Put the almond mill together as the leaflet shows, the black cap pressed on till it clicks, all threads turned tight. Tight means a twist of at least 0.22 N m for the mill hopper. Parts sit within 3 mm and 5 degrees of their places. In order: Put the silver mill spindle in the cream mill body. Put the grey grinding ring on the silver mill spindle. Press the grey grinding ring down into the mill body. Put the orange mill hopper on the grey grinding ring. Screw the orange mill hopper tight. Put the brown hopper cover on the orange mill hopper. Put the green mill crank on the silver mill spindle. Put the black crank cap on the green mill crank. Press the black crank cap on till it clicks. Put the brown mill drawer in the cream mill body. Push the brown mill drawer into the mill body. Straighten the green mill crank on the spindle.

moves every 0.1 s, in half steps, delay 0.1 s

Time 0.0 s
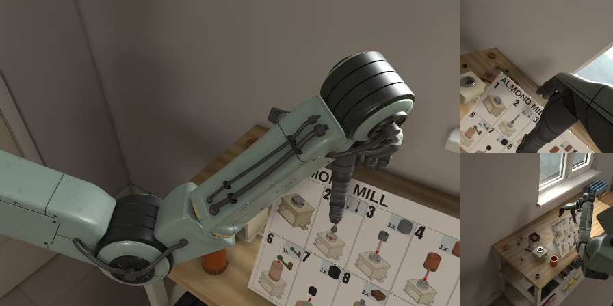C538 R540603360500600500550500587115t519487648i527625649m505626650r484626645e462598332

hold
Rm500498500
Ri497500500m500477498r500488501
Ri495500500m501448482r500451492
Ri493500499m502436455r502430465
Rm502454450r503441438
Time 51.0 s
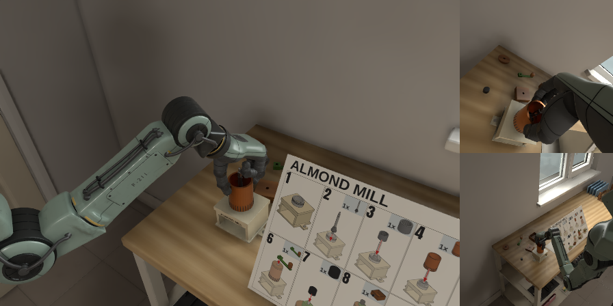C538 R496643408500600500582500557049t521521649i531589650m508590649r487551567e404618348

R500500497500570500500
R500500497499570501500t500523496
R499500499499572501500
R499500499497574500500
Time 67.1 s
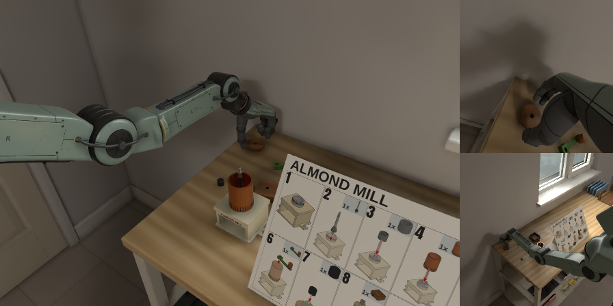C538 R508670484500600500577501564067t519513649i530598650m508599650r487548579e432599397

R500516500501500499500t500504500i500495500m500495500
Rt500504500i500495500m500495500
Rt500504500i500495500m500495500
Rt500504500i500495500m500495500
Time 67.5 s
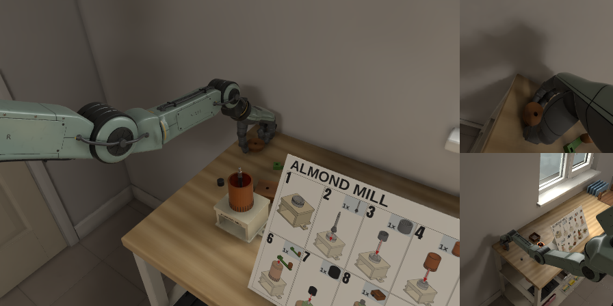C538 R508673484500600500577500564055t520518649i530592650m508592650r487548579e433598398

Rt500499500i500495500m500499500
Rt500503500i500499500m500499500
Rt500509499i500499500m500497499r500500498
Rt501515498i500497499m500495498r500500496
Ri500495499m500494498
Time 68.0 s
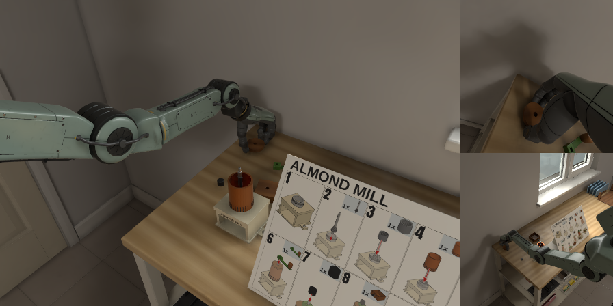C538 R508673484500600500577500564052t519519649i530590650m508590650r487548578e433598398

Rt501514498i499492499m500492498r500500496
R500496500r500500497
R500480494r500500497
R498460486r500501497
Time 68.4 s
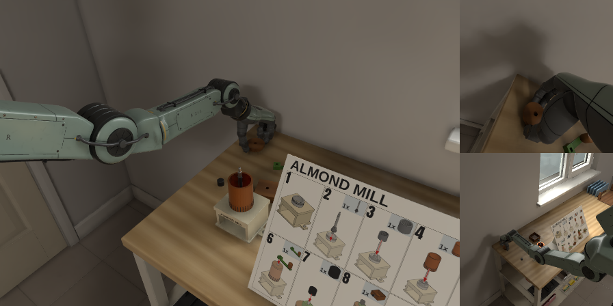C538 R508672484500600500577500564050t520520649i530589650m508590650r487548573e433598397

R494456473
R495460462r500501497
R494462454499498501500
R493460447r500501498
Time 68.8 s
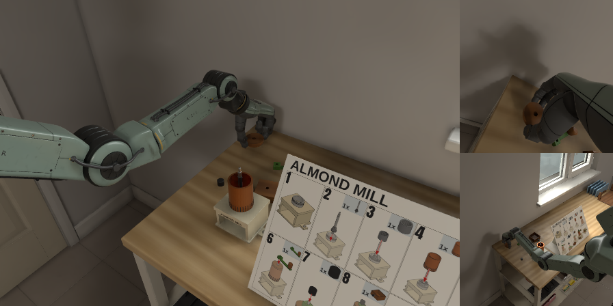C538 R507663477501600500577499564050t520520649i530589650m508590650r487550570e429607392

R490456439
R489450429500498500500m500493499r500502499
R488444422
R488442416499498501500
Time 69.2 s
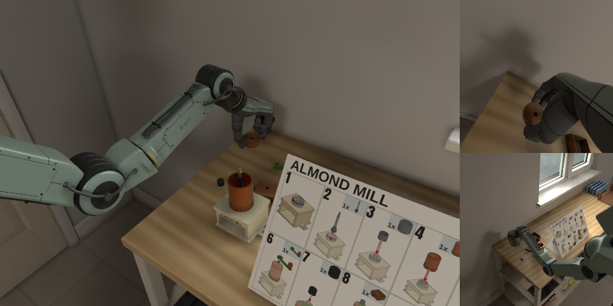C538 R505653463501600501576499565050t520520649i530589650m508590650r487551568e426616382

R488440413
R487440412497498503500
R487440414
R487440414499498501500
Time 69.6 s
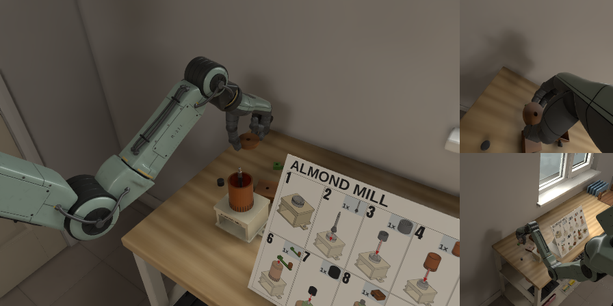C538 R502640444501600501575499566050t520520649i530589650m508590650r487552568e424623373

R488440413
R488438413499498501500
R488438413
R488442416497498503500
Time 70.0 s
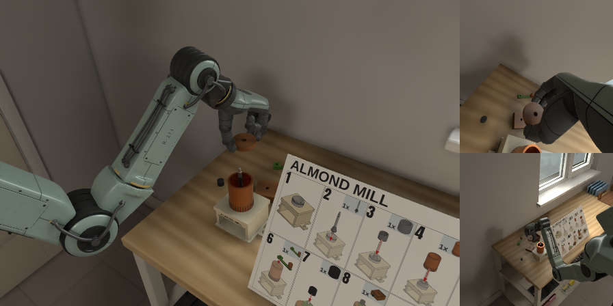C538 R499626426501600501574498567050t520520649i530589650m508590650r487552568e424625366

R488448424497498503500
R492460437
R495484456499498501500
R497504473
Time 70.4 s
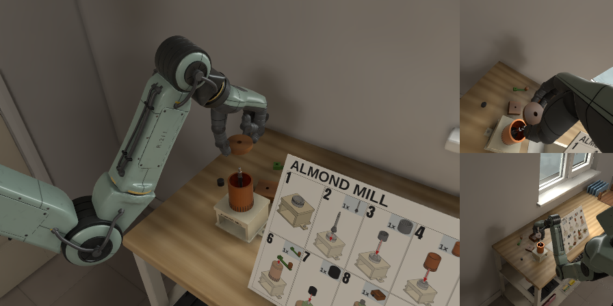C538 R497616410501600501573499568050t520520649i530589650m508590650r487552568e428625361

hold
hold
hold
R500500500
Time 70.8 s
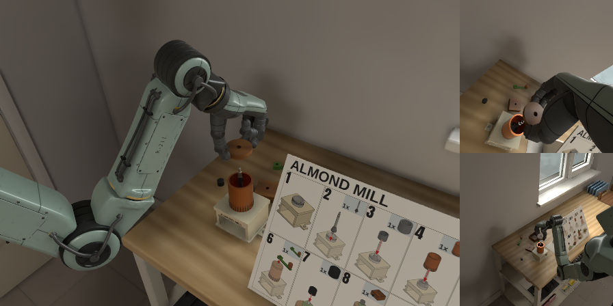C538 R496617408500600500573499568050t520520649i530589650m508590650r487552568e428626359

R500502500
R499510499
R499518499
R500528500
R500536500
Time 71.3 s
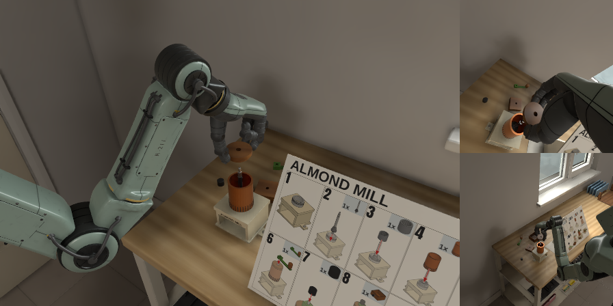C538 R496619408500600500573500568050t520520649i530589650m508590650r487552568e427627358

R499540499
R499536499
R500528500
R500518500
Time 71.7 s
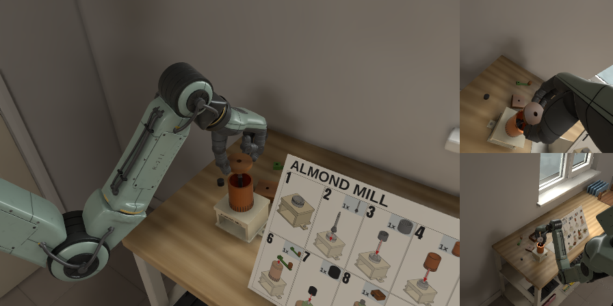C538 R496628408500600500573500568050t520520649i530589650m508590650r487552568e422630356

R500512500
R500508500
R500506500
R500504500
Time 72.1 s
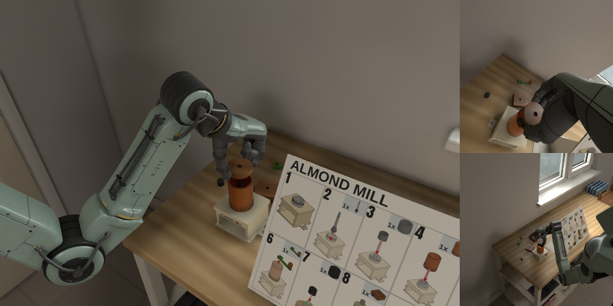C538 R496631408500600500573500568050t520520649i530589650m508590650r487552568e420631355

R500502500
hold
hold
R500510500
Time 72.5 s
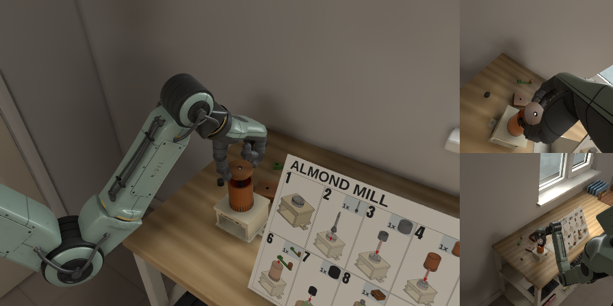C538 R496632408500600500573500568050t520520649i530589650m508590650r487552568e420631355

R497518500
R497522500
R500522500
R500516500
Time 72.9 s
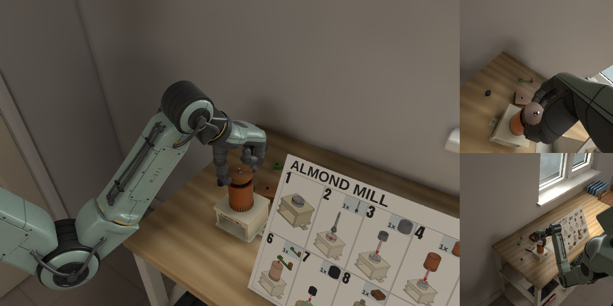C538 R496635408500600500573500568050t520520649i530589650m508590650r487552568e418632354

R500508500
R500506500
R500508500
hold
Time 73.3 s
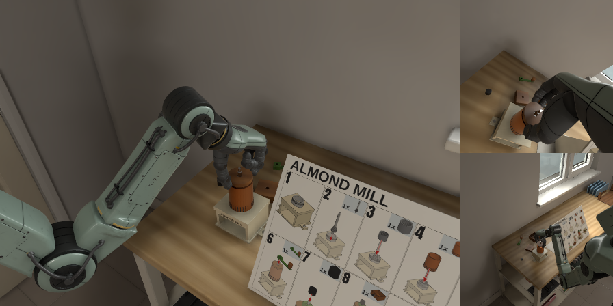C538 R496638408500600500573500568050t520520649i530589650m508590650r487552568e416633353

hold
hold
R500502500t500507499i500496499m500496499
R500504500t501500500i500499500m500499500
Rt500499500i500501500m500501500
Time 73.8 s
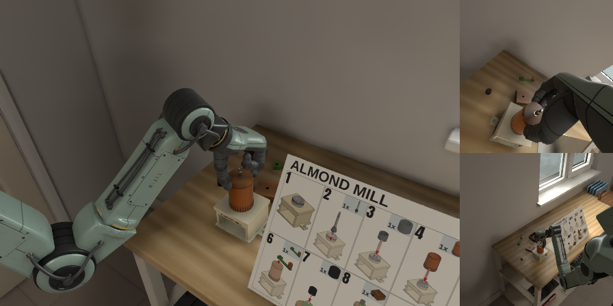C538 R496638408500600500573500568051t520519649i531589650m508590650r487552568e416633353

hold
Rt499500500i500501500m500501500
Rt500499500i500502500m500502500
Rt500496500i500506500m500506500r500500501
Rt500496500i500506500r500498505
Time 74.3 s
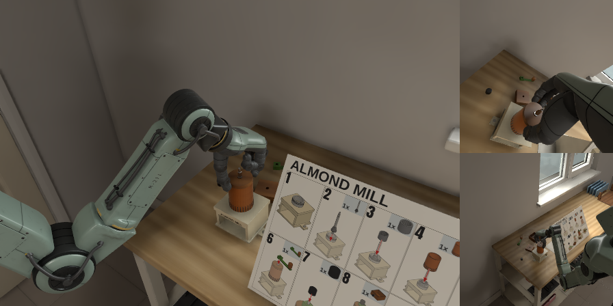C538 R496639408500600500573500568055t520517649i531592650m508593650r487552568e416633353

Rt500498500r500499506
R500498500t500501500i500501500m500500499r500499506
R501478501499498499500m500499500r500499506
R503456506497492497500t500502500i500499500m500498500r500498506
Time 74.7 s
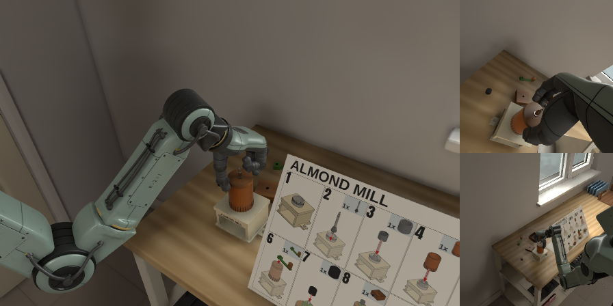C538 R496638408500600500573500568062t520515649i531597650m508597650r487550575e416633353

R513444518496484496500t500503500m500499500
R527442532493476493500t500507499i500497499m500497499r500499500
R544462552492472491500t500502500i500497500m500497500r500500501
R556490565492470491500t500501500i500499500m500499500r500500501
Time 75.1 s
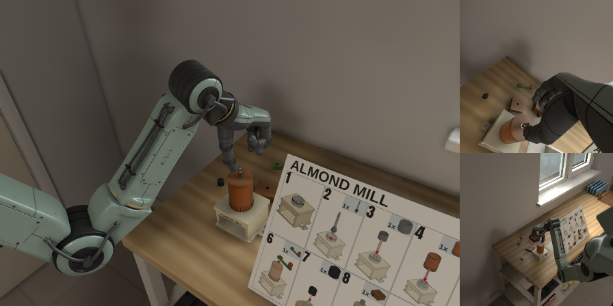C538 R501626413506600496562499578055t520520648i531594650m508594649r487548579e424628358

R562512571493468490500t500504500i500497500m500497500r500500499
R563524572495468488500t500502500r499500500
R562528571495468486500t500504500i500495500m500495500r499500500
R560530572496468484500t500501500i500499500m501500500r500500501
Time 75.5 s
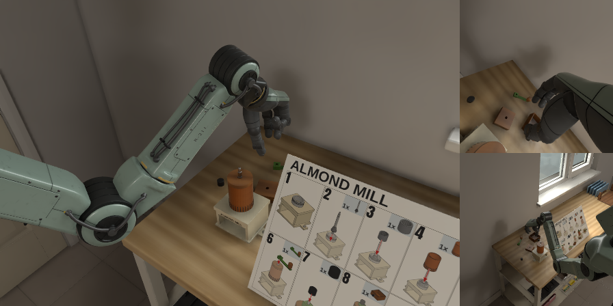C538 R515629428514599492542501591050t520522649i531591650m508591649r486548579e435619366

R559530571498468486500t500505500i500498500m500498500r501500499
R558528566499470487500t500501500i500498500m500498500r501500500
R555526561501472486500t500504500i500496500m500496500
R548524553501474486500i500496500m500496500
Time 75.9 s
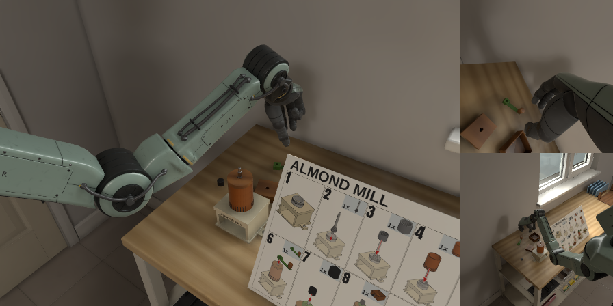C538 R528635444524597494519501598044t520525649i531588650m508588649r487548579e443608373

R543522550501476489500t500504500i500496500m500496500
R540518547502478490500t499500500i500501500m500500501
R535516538502482490500t500505499i500498500m500498500r500500499
R520510519t500501500i500498500m500498500r499500500
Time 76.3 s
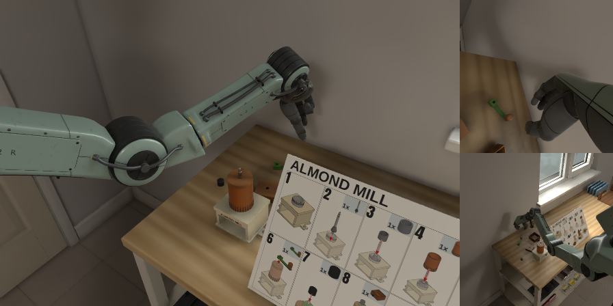C538 R538639454532595499502501600038t520528649i531586650m508585650r487548580e451596379

R505504506t500503500i500498500m500498499
R500500500501500499500t500499500m500499500r500500501
Rt500501500i500499500m500499500
R500502500t500499500
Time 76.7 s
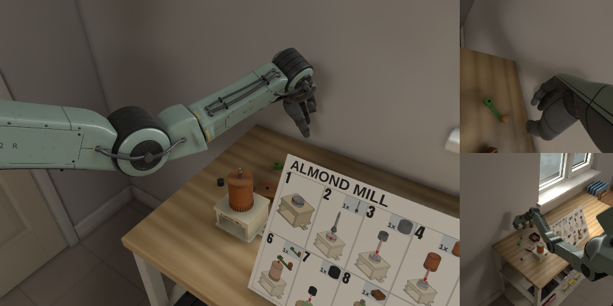C538 R540640456534594500499500600034t520530648i531583650m508583650r486548580e452591381

R500512500e499512499
R500524500e500526500
R500540500e500538500
R500548500e500542500
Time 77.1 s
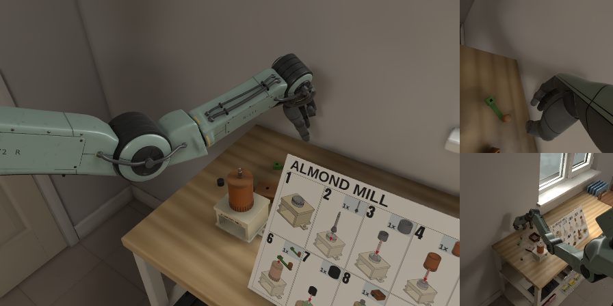C538 R540644456534594500499500600033t520530648i531582650m508582650r487548580e452594380

R500550500e500542500
R500544500e500542500
R500538500e500542500
R500538500e500542500
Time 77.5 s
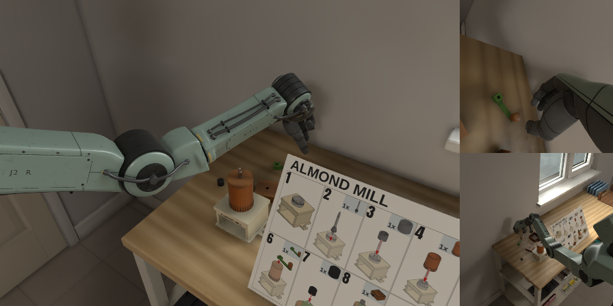C538 R540655456534594500500500600033t520530648i531582650m508582650r487548580e452604380

R500532500e500540500
R500518500e500530500
hold
hold
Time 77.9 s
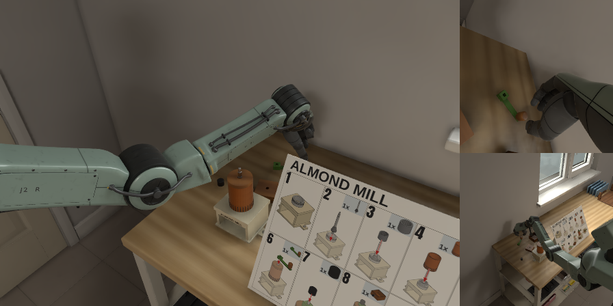C538 R540661456534594500499500600033t520530648i531582650m508582650r487548580e452612380

hold
hold
R500504500
R499512499
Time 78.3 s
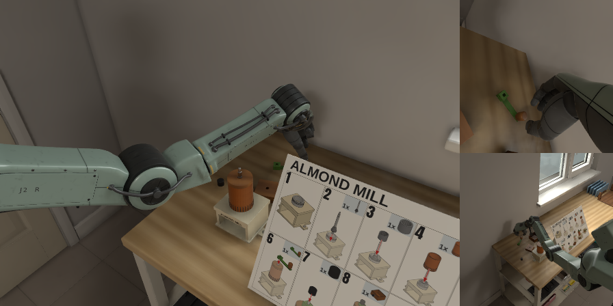C538 R540660456534594500500500600033t520530648i531582650m508582650r487548580e452612380

R499522496500498500500
R499534496
R500542497t500501500i500499500m500499500
R500538500t500504500i500496500m500496500
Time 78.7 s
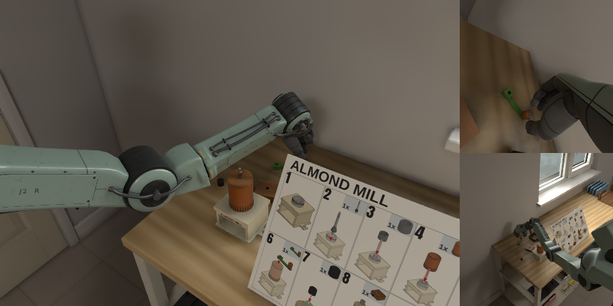C538 R540666455534594500499500600033t520530648i531582650m508582650r487548580e452613380

R500526500m500496500
R499514501t500504500i500496500m500496500
Rt500503500i500496500m500496500
Rt500503500i500496500m500496500
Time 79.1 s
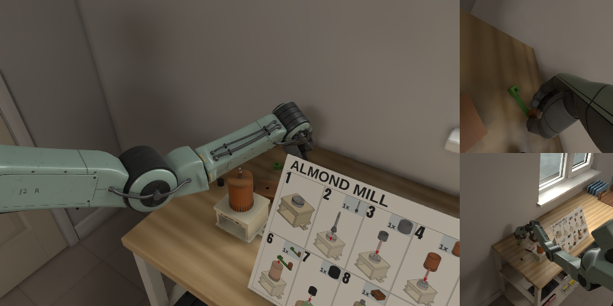C538 R540671456534594500499500600024t520534648i531578650m508578650r487548580e452613380

Rt499503500i500496500m500495500
Rt499503500i500496500m500495500
Rt500503500i500496500m500495500
Rt500499500i500496500m500498500
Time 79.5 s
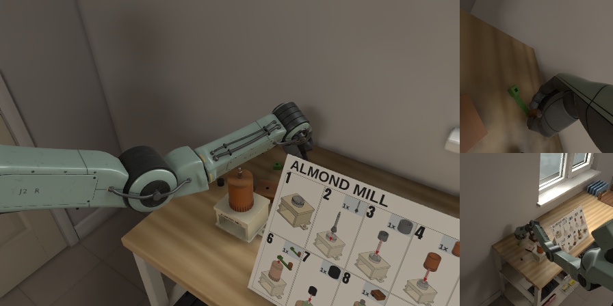C538 R540671456534594500499500600016t519537649i531573650m508572650r487548580e452613380

Ri500498500m500501500
Rt500505499m500498499r500500499
Rt501511498i499498499m500496498r500500496
R499498499t501507499i500499499m500497499
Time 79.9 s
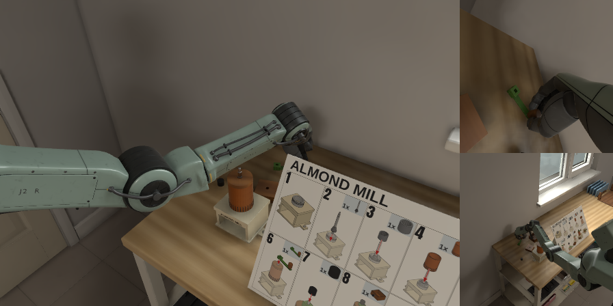C538 R540671456534594500499500600015t519537649i531571650m508571650r487548579e452613380

R499490499t501506499i499498499m500497499r500500496e500490500
R500476500t501507498i499496499m500496498r500500497e500472500
R500460500t500508498r500500497e500460500
R500450500t500509498i500495499m500494498r500500497e500458500
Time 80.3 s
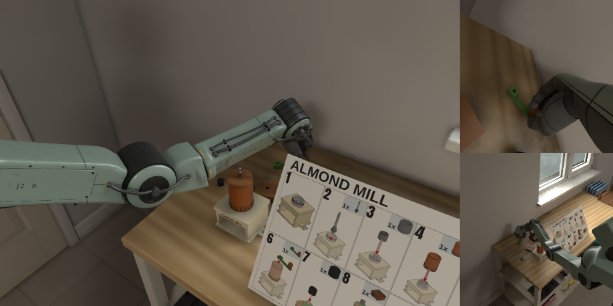C538 R540667455534594500499500600014t520539649i530571650m508571650r487548574e452610380

R500446500r500501497e500460500
R500456500r500501497e500462500
R500462500t500511497r500501497e500462500
R500464500t501512496i499495498r500501497e500462500
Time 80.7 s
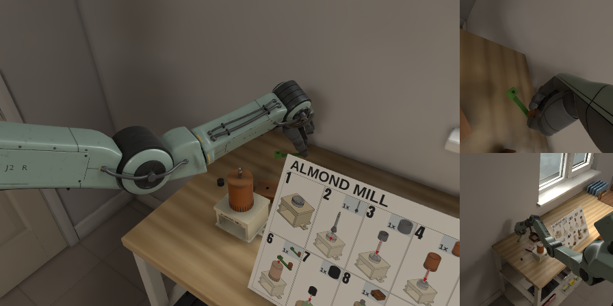C538 R540657455534594500499500600013t520538649i531570650m509570650r487549570e452601380

R500466500t501513496m499494497e500462500
R497478500m499493497r500502499e500464500
Rr500502499e500482500
hold
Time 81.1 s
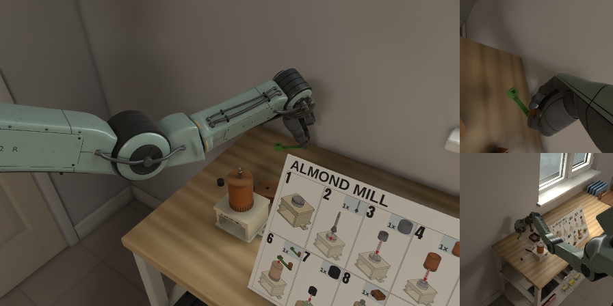C538 R539651455534594500499500600012t520539648i531571650m508570650r487551568e452593380

R500502500
hold
hold
R492488483501504501500
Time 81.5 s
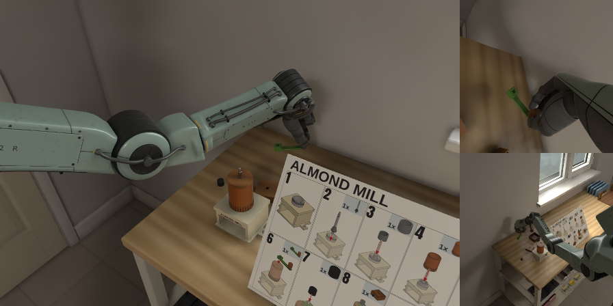C538 R539651455534594500499500600012t520539648i531571650m508570650r487552567e452593380

R485476465501508501500
R477470454501510504500
R473466446501512504500
R472464442501514504500
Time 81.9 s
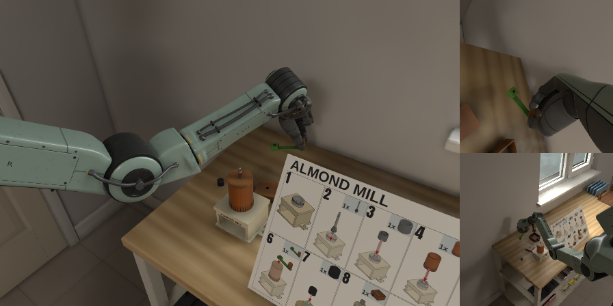C538 R536646448532595499505499600012t520539648i531571650m508570650r487552567e448602375

R468460435500516506500
R465456429501516507500
R461452422501518507500
R460450417501520507500
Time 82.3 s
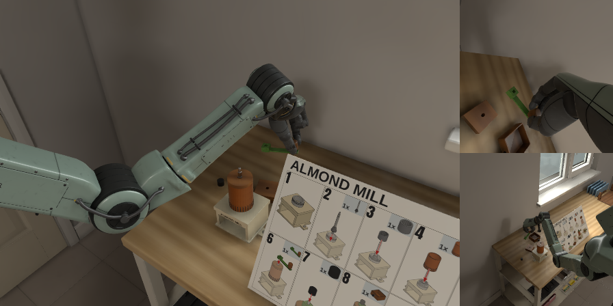C538 R528637433529596498516498599012t520539648i531570650m508570650r487552567e441613368

R460448417501520507500
R460448417502518509500
R460450417502518509500
R461452419501520507500
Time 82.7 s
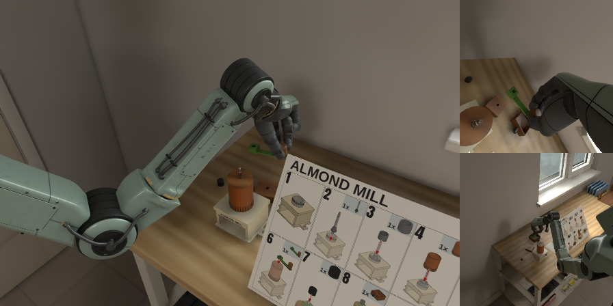C538 R519626415524597496530496595012t520539648i531570650m508570650r487552567e437620360

R465454426503518506500
R469464436503514506500
R478486455500510506500
R487506471498508504500
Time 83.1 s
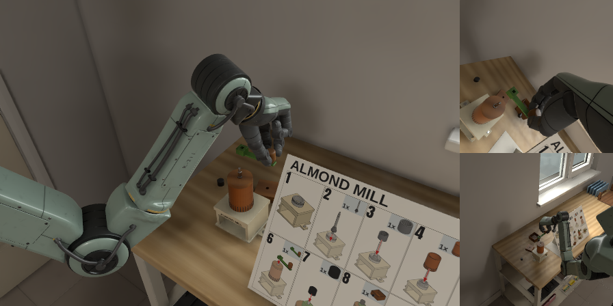C538 R511617400521598496542494591012t520539648i531570650m508570650r487552567e435623353

hold
R497502497
hold
R500500500
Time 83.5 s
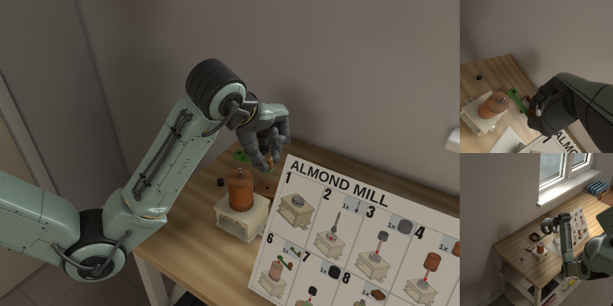C538 R510619397519598495544496590012t520539648i531570650m508570650r487552567e433624352

hold
R497508497500504500500
R495518494500508500500t500512497m500494498
R495528494500508500500
R495534494500508500500
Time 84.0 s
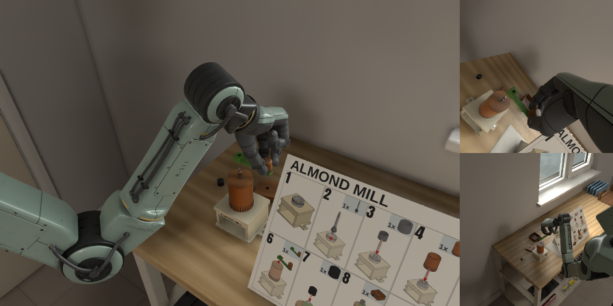C538 R510621397519598494547496588012t520539648i531570650m508570650r487552567e431626352

R497532497
R499524499
R500514500
R500508500
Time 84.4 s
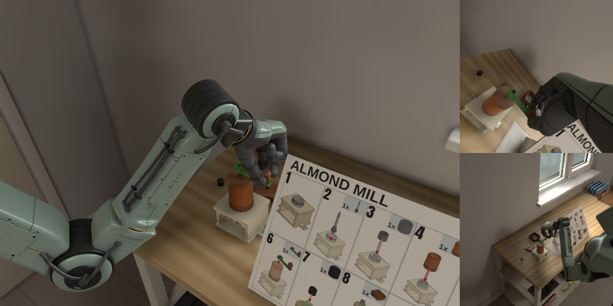C538 R509627396519598494550496587012t520539649i531571650m508571650r487552567e427629350

R499506501
R499506501
hold
hold
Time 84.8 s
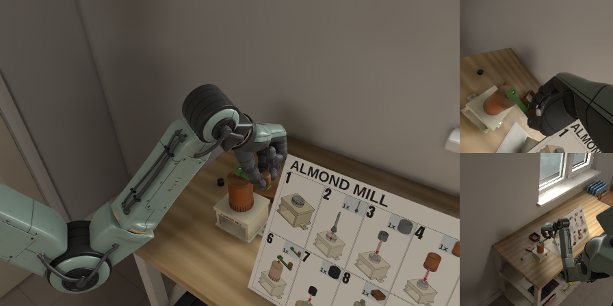C538 R509629396519598494550496587012t520539649i531571650m508571650r487552567e426629350

hold
R500502500501498499500
R501506501503496500500
R503510500503494503500
R506510500504494504500
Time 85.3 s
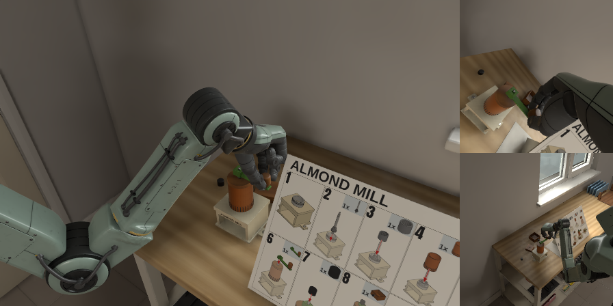C538 R509630396519598495548495587012t520539649i531571650m508571650r487552567e425630349

R506510500505494506500
R503510500503496506500
R500506500503498503500
hold
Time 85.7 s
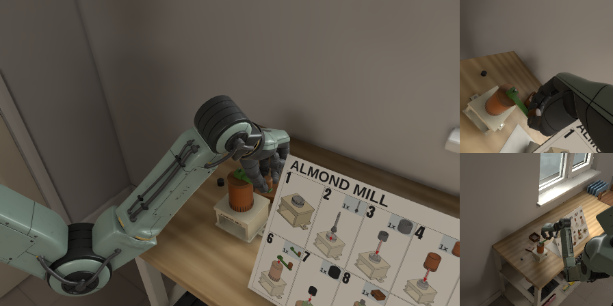C538 R510633396515599498545495589012t520539649i531571650m508571650r487552567e427629348

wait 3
Rt500506498i499497499m500496498
Rt501500500i500499500m500499500
Rt500499500i500501500m500501500
hold
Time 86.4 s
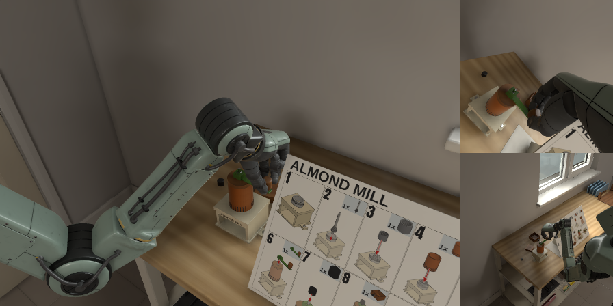C538 R510633396515599499545494589014t520538649i531571650m508571650r487552567e427629348

Rt499500500i500502500m500502500
Rt500499500
Rt500495500i500505500m500506500r500500501
Rt500495500i500506500m500508500r500498505
Rm500506500r500499506
